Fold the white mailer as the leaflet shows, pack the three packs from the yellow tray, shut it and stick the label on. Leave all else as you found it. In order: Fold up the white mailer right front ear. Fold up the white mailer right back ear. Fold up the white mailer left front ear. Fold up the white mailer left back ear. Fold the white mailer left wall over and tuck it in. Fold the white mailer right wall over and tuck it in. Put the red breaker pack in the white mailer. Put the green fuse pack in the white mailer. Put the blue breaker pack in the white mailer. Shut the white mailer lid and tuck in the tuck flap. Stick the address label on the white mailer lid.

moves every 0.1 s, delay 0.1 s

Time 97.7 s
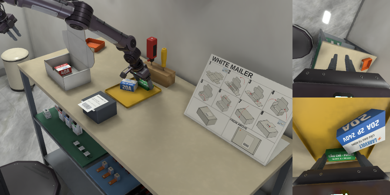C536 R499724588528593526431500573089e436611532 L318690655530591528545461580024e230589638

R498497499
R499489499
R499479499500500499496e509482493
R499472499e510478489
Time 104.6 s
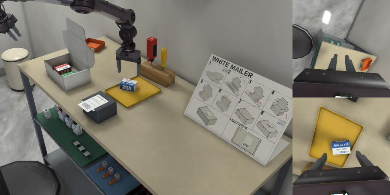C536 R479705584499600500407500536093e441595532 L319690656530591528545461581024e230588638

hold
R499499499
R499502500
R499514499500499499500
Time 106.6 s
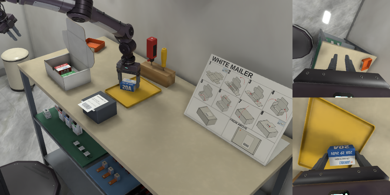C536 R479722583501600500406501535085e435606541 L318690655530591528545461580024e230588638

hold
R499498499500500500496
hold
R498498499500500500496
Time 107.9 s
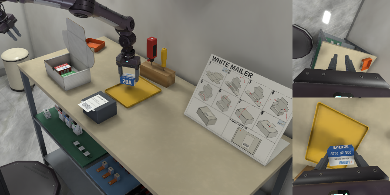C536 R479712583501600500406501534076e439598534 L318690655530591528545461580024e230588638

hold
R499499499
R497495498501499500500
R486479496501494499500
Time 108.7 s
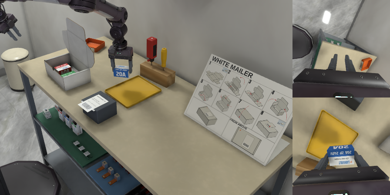C536 R465699580506600504401505513076e443589514 L318690655530591528545461580024e230589638

R440493490504472494500
R440493490504473495500
R440493490504473495500
R440493494503473495500
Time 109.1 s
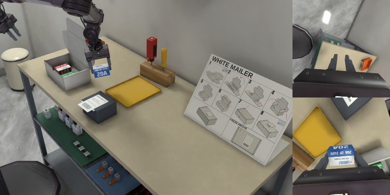C536 R443696576511599513404514476076e441588504 L318690655530591528545461580024e230589638

R441494500503475496500
R446497515501481498500e505505529
R453500532498488501500e508509554
R462503544496494503500
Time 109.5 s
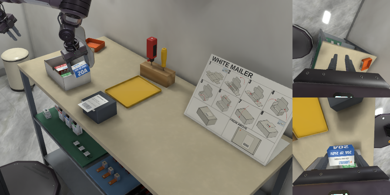C536 R418694577511597521419521445076e442589505 L318690655530591528545461580024e231589638

R470510546494498505500
R481527532489500505500
R491543514486500505500
R496546503490500503500
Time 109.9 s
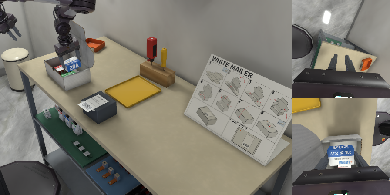C536 R404704596503600507422506438076e438599539 L318690656530591527545461581024e230589638

R499541499496500501500
R501532497e490514513
R501522498500500500511
R501511500
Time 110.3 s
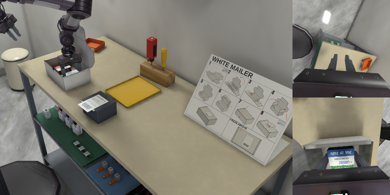C536 R404719596501600500422501438076e434605545 L318690655530591528545461580024e230589638

hold
hold
R500494499501500500500
R500473498503500499500
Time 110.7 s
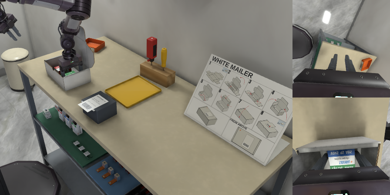C536 R404722597501600500421500438087e433606546 L318690656530591528545461581024e230589638

R498451499506500499496
R491444504508499498500
R483447510508497498500e507479496
R472454519503495499500
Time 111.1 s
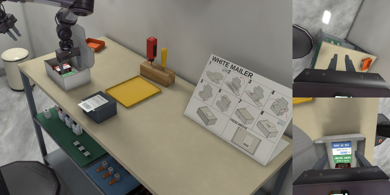C536 R403705598502600508422507438087e438599539 L318690655530591528545461580024e230589638

R464460526496493500496
R461464528493493501500
R463465527494494501496e477476551
R468469521495494501500e476466546
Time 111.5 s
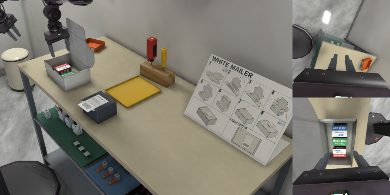C536 R389687608502600507428506431079e435593552 L318690656530591528545461581024e231589638

R474474516495495500496e478468535
R485485507e484482522
R496495501499499500496
hold
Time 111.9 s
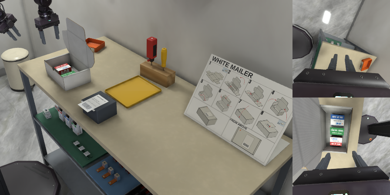C536 R377676616501600500433501426066e426580568 L318690656530591528545461581024e231588638

R502500499500500501496
hold
R500500498501500500496
R499499498
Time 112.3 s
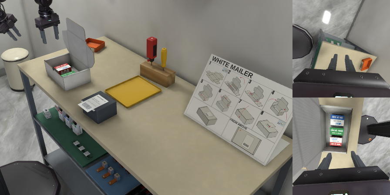C536 R378676616500600500433500426058e426581567 L318690656530591528545461580024e231588638

R500499498500500500496 B498498493
B494493479
R502499497500500500496 B488487462
R503499495 B484482448
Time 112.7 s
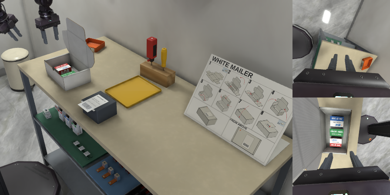C536 R381676612501600500430500429050e429581556 L323691654532591526548461579024e238588639

R503499494501500500496 B482480439
B481479439
R499500499500500500496 B483481445
B487486457
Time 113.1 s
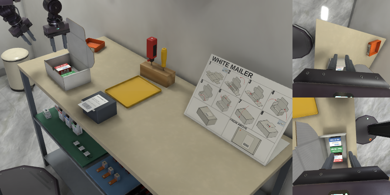C536 R397676587501600500419501441047e434581530 L347690638535591521560461570024e257588639

R496499503500500500496 B492492473
hold
R498500504499500500496
hold
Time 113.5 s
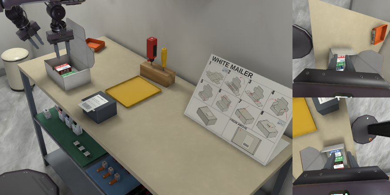C536 R403676574500600501414501448039e435581514 L358690629537591518566461564024e269588638

R500500499500500500496
hold
R500498495501500500496
hold
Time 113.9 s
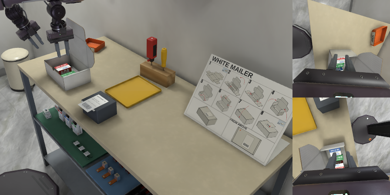C536 R403676576500600500415500448031e435581515 L357690631537591518566461565024e268588638

R500499499500500500496
hold
R500500500500500500496
hold
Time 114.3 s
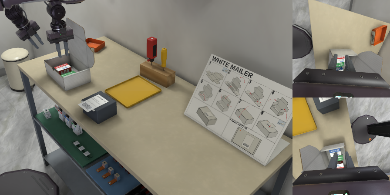C536 R403676575500600500415500448023e435581515 L357690630537591518566461564024e268588638

R500499498500500500496
R500499497
R500499498500500500496
hold
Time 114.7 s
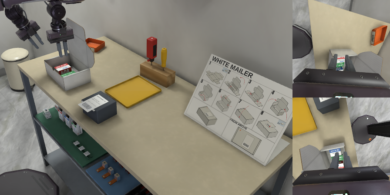C536 R403676575500600500415500448015e435581515 L357690630537591518566461564024e268588638

R499499499500500500497
hold
R499500502501499500495
R497500521501497500500
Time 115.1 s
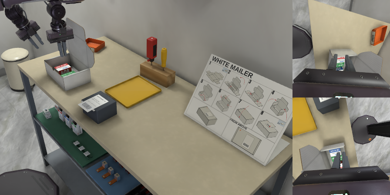C536 R403676575500600500415500448005e435581515 L357690630537591518566461564024e268588638

R493498542500494500500e480494540
R492493552499493500500e472487547
R495486552500493499500e468484543
R499472542501495499500e473476531
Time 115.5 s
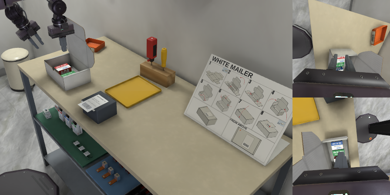C536 R401675591500600500419500442000e428578528 L357690630537591518566461564024e268588638

R504458530e479470519
R509451521501499500500e481465512
R513453516e482469509
R518465520e478477513
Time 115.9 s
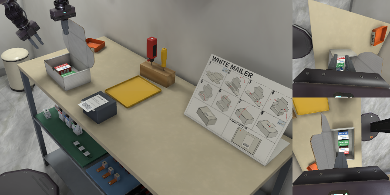C536 R403656608501600500422501437000e416562538 L357690630537591518566461564024e268588638

R522481524e475491518
R520494521e479504518
R515504514e484510515
R508510505
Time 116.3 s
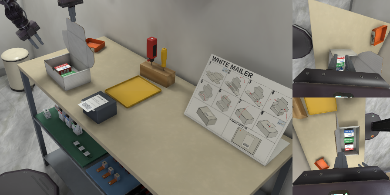C536 R411650618500600500422500437000e408560545 L357690630537591518566461564024e268588638

R502511498
R497508494
R493505491
R487507486
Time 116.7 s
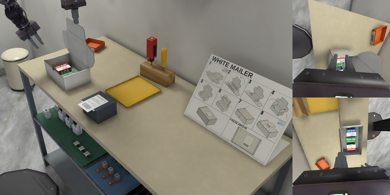C536 R412653618500600501422501437000e409562545 L357690630537591518566461564024e268588638

R481508482
R477510478
R476513477
R478515479
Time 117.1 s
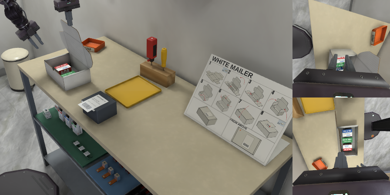C536 R403654611501600501422501437000e414561540 L357690630537591518566461564024e268589638

R482516482
R488517486
R493519491
R499523495
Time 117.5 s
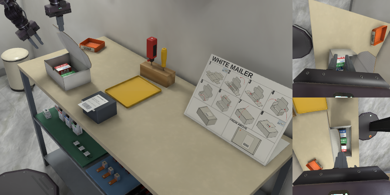C536 R395658605501600501422501437000e417563539 L357690630537591518566461564024e268589638

R503525498
R505526500
R505526500
R504527500
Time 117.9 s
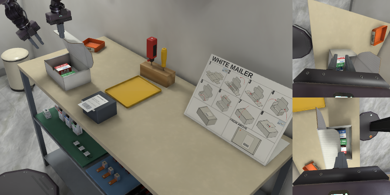C536 R396667606500600500422500437000e417568540 L357690630537591518566461564024e268589638

R505527501
R508525503
R510522505
R510517505
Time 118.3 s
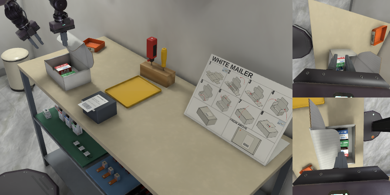C536 R399680607500600500422500437000e414577543 L357690630537591518566461564024e268588638

R508511504
R504505501
R500501497 L501499500500500501510
R493496488 L506497509498501504500
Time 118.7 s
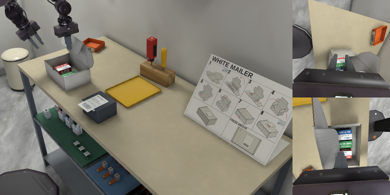C536 R401684610500600500422500437000e413579544 L357690630537591518566461564024e268588638

R488493478 L512494519495502507500
R496494465 L514493524494502509500
R509497455e526491473 L514493524495502510500
R520499453e527489469 L514493523495503510500
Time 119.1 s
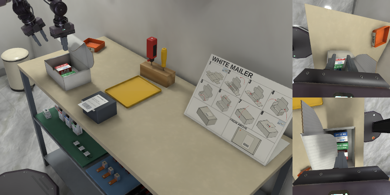C536 R399682601501600500422501437000e419576538 L361688638529595511570471565034e276587640

R528500457500500501534 L514492523494503510500
R534501465 L513493523494502510500
R539502472500500501500 L514494524495502509500
R544502483502500501500 L516494523496502508500
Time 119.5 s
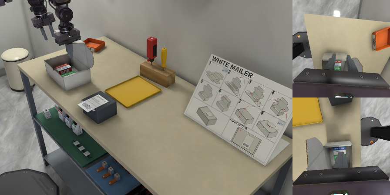C536 R411682583500600501422500438000e431573523 L368686649514599502576488564034e291584641

R548502493502500502500 L519494521497501506500
R548501504502500502500 L521496517498501504500
R544501512502500501500 L521497514
R535500519e495512514 L519498511500500501500
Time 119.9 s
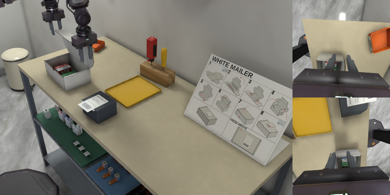C536 R434684581497600504422500438034e435574515 L377684659504600496578500562034e312585638

R524499521 L516499509
R511498513 L509499505
R503498505
R499499499
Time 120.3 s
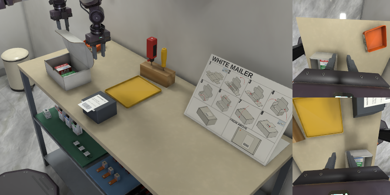C536 R443684588497600504422500438034e433577520 L384684663503600495578500562034e318586635

hold
hold
hold
R500501499
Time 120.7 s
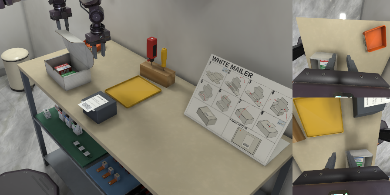C536 R443684588497600504422501438034e433577520 L383683662503600496578500562034e318586635

R501501498 L499500497
L499499497
hold
hold
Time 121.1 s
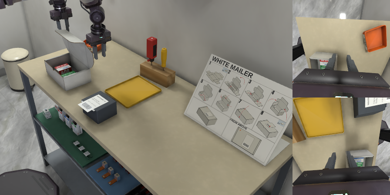C536 R443684588497600504422500438034e433577520 L384684662503600496578500562034e318586635

hold
R497499500 L501499495
R495499501 L503499492
R495500501 L502499492
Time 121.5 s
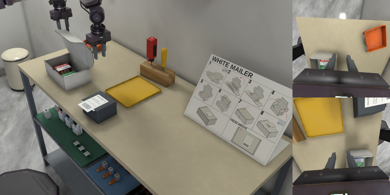C536 R443684588497600504422501438034e433577520 L384684662503600496578500562034e318586635

R495500501 L500499493
R492499497 L496500492
R489499493 L492500490
R484500492 L489500484e491498504
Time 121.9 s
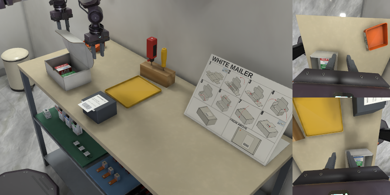C536 R440684588498600504422500438034e433577519 L384684659503600496578500562034e316586636

R479500492 L488500480e488497504
R474500494 L490500475
R471500498 L493500471
R470500504501501501500 L498500469
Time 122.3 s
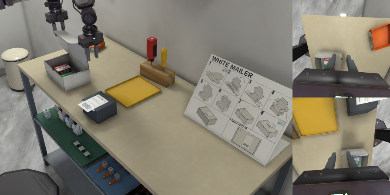C536 R433685584498600503422501437034e434577517 L379684652503600497578500562034e311584638

R471501509 L502501469
R473501514e490501519 L508501470
R476500516e489501520 L511500472
R485499511 L507499483
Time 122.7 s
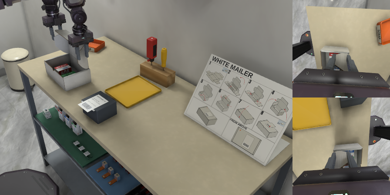C536 R421685588497600504422500438034e432577521 L380684640503600496578500562034e310585638

L502499493
hold
hold
R497506497501499500500 L499506495
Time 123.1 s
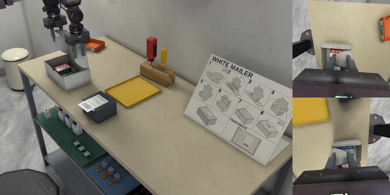C536 R418685591497600504421500438034e430578524 L382684636503600496578500563034e311586638

R496513496 L497514493500500499500
R495516496501499501500 L496517492
R494516496 L495516493
R492513494 L493512492
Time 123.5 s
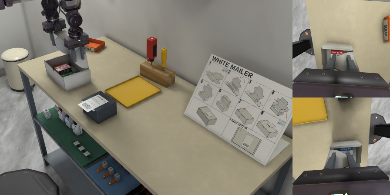C536 R416691589497600505422501438034e431581524 L380690634504600496578499563034e310589638

R488509491 L489509489
R481509485 L483509484e491502502
R474512479 L475511478
R471518475 L471516475
